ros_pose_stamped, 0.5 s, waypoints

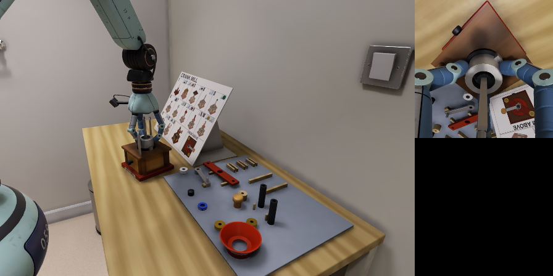R 382 255 114, -1 -2 -100, 84 55 -2, 45, tips 0 -30 146, 26 15 146, -27 15 147. Base. Camera 210 -494 428, 43 81 -39, 89 -46 3
pose: {position: {x: 0.3821, y: 0.2550, z: 0.1135}, orientation: {x: 0.476, y: 0.879, z: -0.010, w: 0.001}}
gripper: {position: 0.0447}
thumb: {thumb_x: 0.0000, thumb_y: -0.0304, thumb_z: 0.1464}
index: {index_x: 0.0260, index_y: 0.0152, index_z: 0.1460}
middle: {middle_x: -0.0265, middle_y: 0.0152, middle_z: 0.1467}
base: {forward: 0.0000, left: 0.0000, turn_left: 0.000}

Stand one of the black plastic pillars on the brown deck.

pose: {position: {x: 0.3821, y: 0.2549, z: 0.1136}, orientation: {x: 0.476, y: 0.879, z: -0.010, w: 0.001}}
gripper: {position: 0.0572}
thumb: {thumb_x: 0.0000, thumb_y: -0.0364, thumb_z: 0.1465}
index: {index_x: 0.0327, index_y: 0.0187, index_z: 0.1460}
middle: {middle_x: -0.0314, middle_y: 0.0186, middle_z: 0.1468}
base: {forward: -0.0001, left: 0.0000, turn_left: 0.000}
